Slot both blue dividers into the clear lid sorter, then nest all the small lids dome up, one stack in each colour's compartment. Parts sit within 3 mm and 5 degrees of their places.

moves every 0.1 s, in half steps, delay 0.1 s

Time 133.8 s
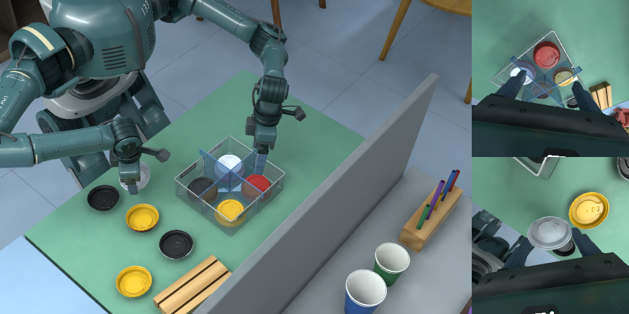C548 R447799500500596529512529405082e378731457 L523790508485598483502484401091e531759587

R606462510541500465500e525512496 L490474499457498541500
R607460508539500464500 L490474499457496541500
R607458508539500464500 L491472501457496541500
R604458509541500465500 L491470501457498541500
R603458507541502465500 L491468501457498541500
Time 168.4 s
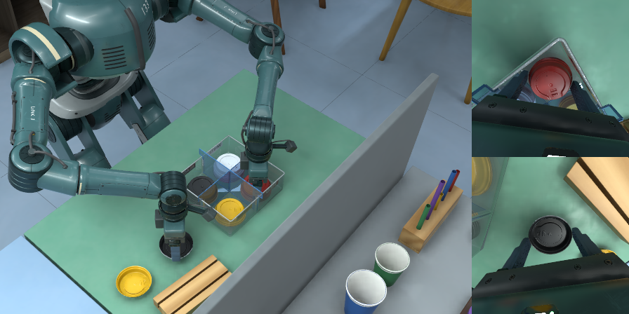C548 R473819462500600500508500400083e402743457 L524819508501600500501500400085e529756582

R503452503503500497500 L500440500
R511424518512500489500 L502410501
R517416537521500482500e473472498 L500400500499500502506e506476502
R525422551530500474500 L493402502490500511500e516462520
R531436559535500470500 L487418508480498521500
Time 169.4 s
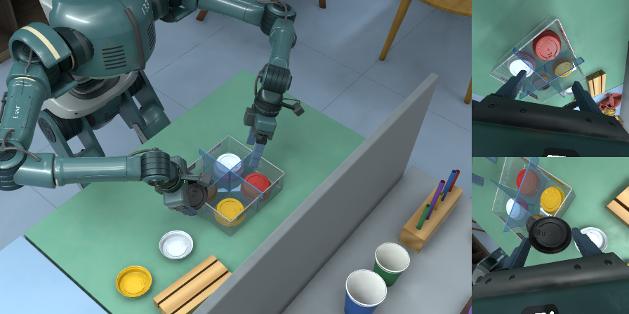C548 R483792482533586540515537408083e390741456 L519788511475592471506472404091e538751600

R532464561540500467500 L474472515457498541500
R532464561540500467500 L473470517457498541500
R531464561538500466500 L475470517457498541500
R529464560538500466500 L475468517457498541500
R529464560539500464500 L477468518457498541500
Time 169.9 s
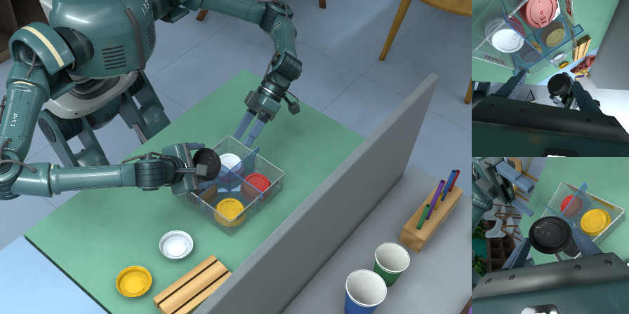C548 R491782498555553564529560426083e387751457 L512781515447560440523442422091e537764621

R529466558539500464500 L479466520457498541500
R528466556538500466500 L479466520459498541500
R524466550535500470500 L481470519462498538500
R520472542532500475500e516558522 L484474518467498531500
R511484525520500484500 L492484512479498520500
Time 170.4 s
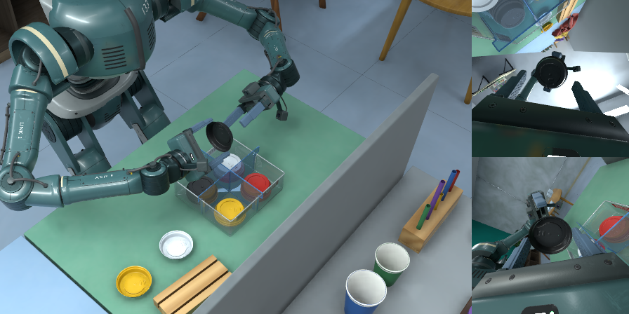C548 R498773513564511576549570448083e389767461 L506772520435513425548430447091e528780634

R504494508 L496492505491500508500
R500498500 L498498499
hold
hold
hold
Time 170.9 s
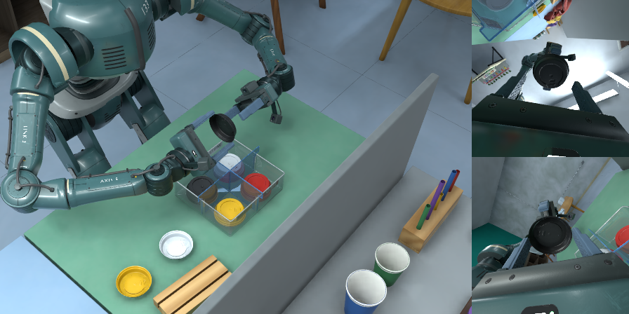C548 R500771516565500576554571454083e390772463 L505770521435500424554429454091e525785635

L492500487
L481500475503500499500
L475500467503500497500
L475502468503500497500
L484502480
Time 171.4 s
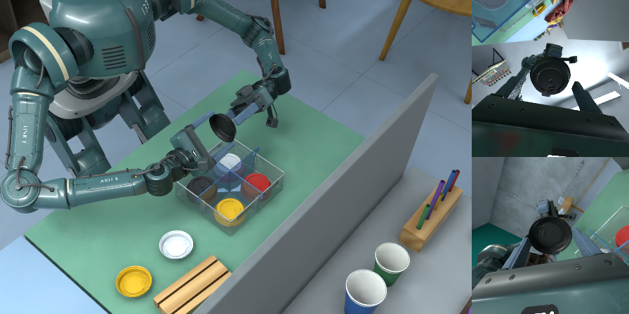C548 R500771516565500576554571454083e390772463 L501770516435502424553429453091e526785631

L492500491
L499500497
hold
L500500500500500500490
hold
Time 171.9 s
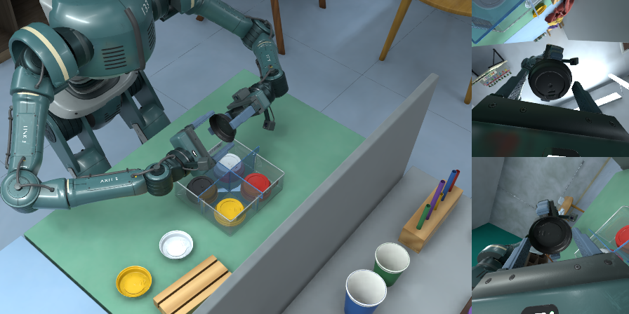C548 R500771516565500576554571454083e390772463 L500770514435502424553429453090e526785629

hold
hold
hold
hold
R500500500500500500512
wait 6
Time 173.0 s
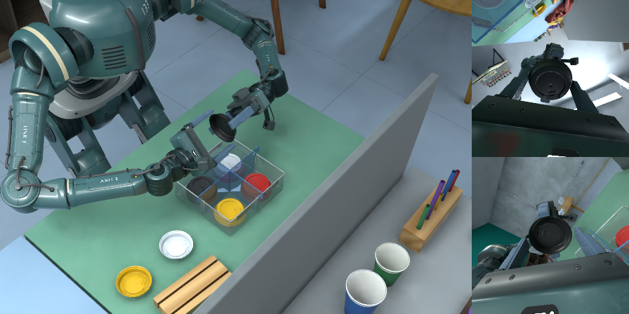C548 R500771516565500576554571454095e390772463 L500770514435502424553429453083e526785629

hold
R489504488497500501500 L503506503506500496500
R470508463494500504500 L509514511515502486500
R458518442485500512504 L503522509525502477500
R456536429470500526500 L491530497534502467500
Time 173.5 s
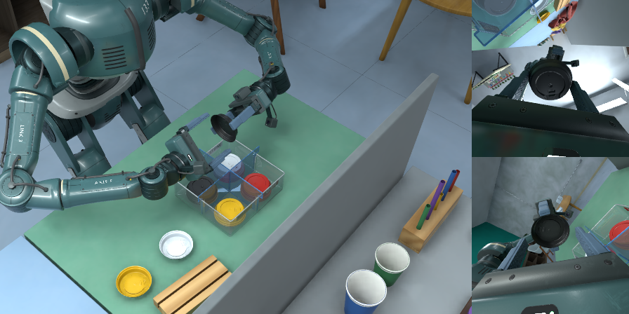C548 R496772511565504576552571452095e387770462 L501772515435512425548429448083e528783630

R462550429458500537500 L480536483540502463500
R469554433453500541500 L479538480543502459500
R475556437453500541500 L479538480543502459500
R475556437453500541500 L480536483543502459500
R473554436453500541500 L480536483542502461500e513436416
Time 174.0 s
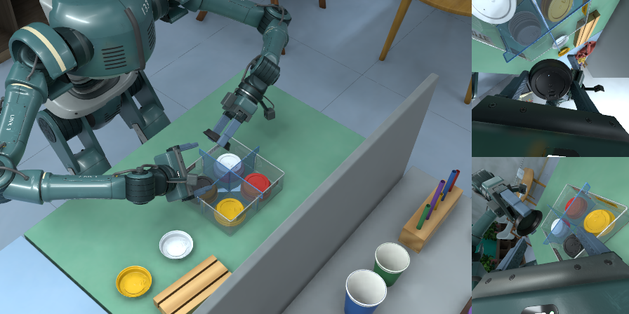C548 R487785493556551566530561427099e382755458 L496781511446558439524441423083e537767620

R471552436450500543500 L480534483544502462500
R471550436452500543500 L482534486542502461500
R469548433453500541500 L484532486543502459500
R469548433453500541500 L484532486543502459500
R468546432453500541500 L484528486543502459500
